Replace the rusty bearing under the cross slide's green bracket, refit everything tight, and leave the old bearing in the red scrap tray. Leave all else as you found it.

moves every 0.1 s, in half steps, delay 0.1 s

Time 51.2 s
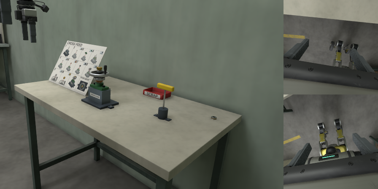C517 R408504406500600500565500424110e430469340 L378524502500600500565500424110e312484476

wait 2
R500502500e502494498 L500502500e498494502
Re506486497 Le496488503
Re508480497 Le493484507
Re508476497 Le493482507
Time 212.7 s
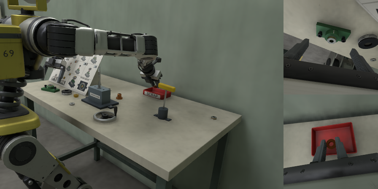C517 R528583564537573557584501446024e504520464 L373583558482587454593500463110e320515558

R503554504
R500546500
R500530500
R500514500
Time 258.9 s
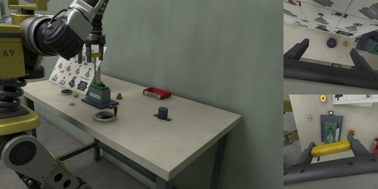C517 R445543525500600500540500591083e469457464 L407554563500600500575500434110e335503565

R498494500500414500500
R500500502500398500500
R498500500500396500500
R498500500500394500500
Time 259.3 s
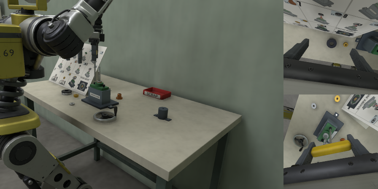C517 R445542525500600500471500596083e477462465 L407554563500600500575500434110e335503565

R498500500500394500500
R500500500500394500500
R500500498500394500500e524524505
R500500498500396500500
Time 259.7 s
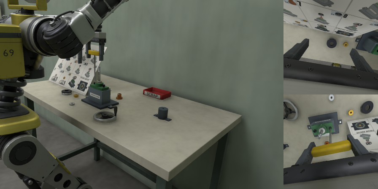C517 R445542525500600500411500545083e484469467 L407554563500600500575500434110e335503565

R498500498500394500500
R498500498500394500500
R500500498500394500500
R500500498500394500500
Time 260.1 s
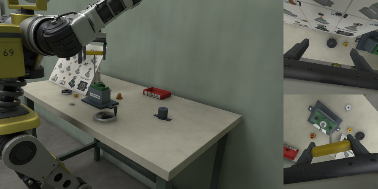C517 R445542524500600500406500467083e488475468 L407554563500600500575500434110e335503565

R500500498500394502500e514524504
R502500498500394500500
R502500500500394500500
R500500500500394500500
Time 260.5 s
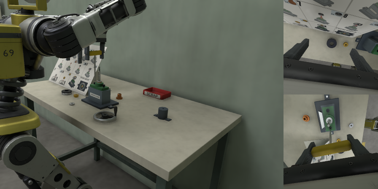C517 R445542524500600500459500409083e492481469 L407554563500600500575500434110e335503565

R502500500500394500500
R502500500500394500500e507520505
R502500500500394500500
R500500500500394500500
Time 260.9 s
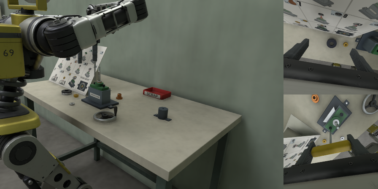C517 R445542524500600500537500407083e494486470 L407554563500600500575500434110e335503565

R500500500500394500500
R502500502500394500500
R502500502500394498500e501514504
R500500502500394498500
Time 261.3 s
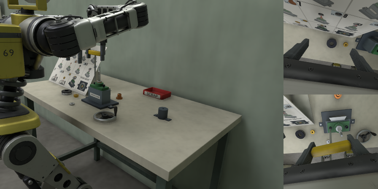C517 R446542524500600500593500462083e495491471 L407554563500600500575500434110e335503565

R500500502500402500500
R500500500498438500500
hold
hold
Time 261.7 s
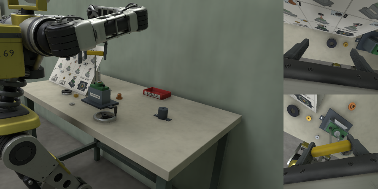C517 R446542524500600500600500509083e495493472 L407554563500600500575500434110e335503565

R500500500500500500500
hold
R500502500
R500508502
R500514502
R498518500
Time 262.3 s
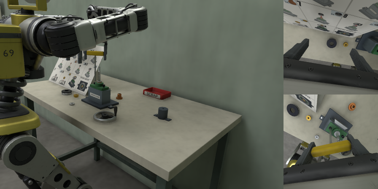C517 R446544525500600500600500509083e495494472 L407554563500600500575500434110e335503565

R498518500
hold
R500508500
hold
